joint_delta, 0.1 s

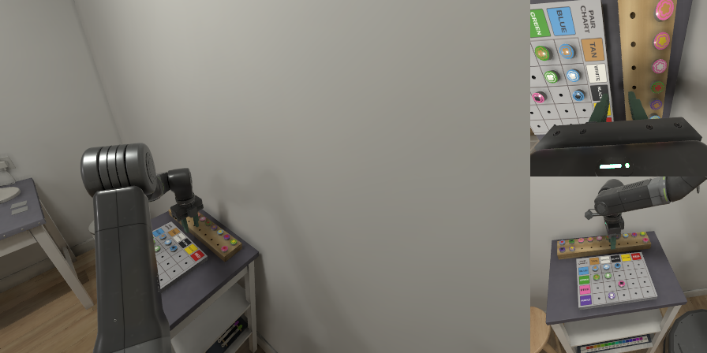R joints 30 53 61 0 66 -31, 564 -369 75, 0 0 -100, 1 -100 0, 35. Torso joints 397. Camera -107 -70 685, 58 -65 -49, -75 -67 0

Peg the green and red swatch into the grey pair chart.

R536539424498535465500
